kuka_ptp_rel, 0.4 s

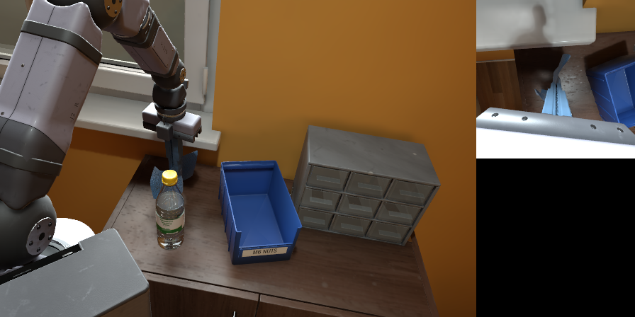R joints 55 36 103 -1 36 3, 318 -375 112, 4 -9 -100, -84 -54 1, 2. Torso joints 852. Camera -328 -14 738, 59 -52 -62, -59 -80 10

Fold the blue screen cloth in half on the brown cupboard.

PTP_REL {A1 1.11, A2 -1.54, A3 4.51, A4 -8.12, A5 -2.55, A6 5.29}
GRIP(0.4)
